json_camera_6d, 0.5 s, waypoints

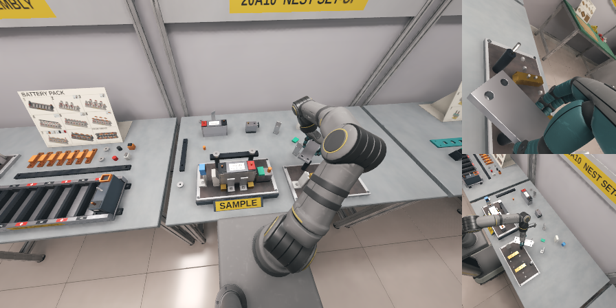R 365 -22 706, 0 60 80, 78 50 -38, 44, tips 13 11 105, 17 68 106, 4 68 105. Base. Head -6 53. Camera 691, 0 -61 -80
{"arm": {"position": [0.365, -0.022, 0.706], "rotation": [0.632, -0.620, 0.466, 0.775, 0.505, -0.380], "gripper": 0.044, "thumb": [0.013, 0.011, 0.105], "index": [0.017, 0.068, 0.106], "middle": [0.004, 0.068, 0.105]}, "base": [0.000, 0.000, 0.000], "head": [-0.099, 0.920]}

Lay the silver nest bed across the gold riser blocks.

{"arm": {"position": [0.415, 0.031, 0.678], "rotation": [0.895, -0.355, 0.269, 0.446, 0.711, -0.543], "gripper": 0.030, "thumb": [0.015, 0.040, 0.098], "index": [0.017, 0.050, 0.102], "middle": [0.004, 0.058, 0.103]}, "base": [0.000, 0.000, 0.000], "head": [-0.098, 0.920]}
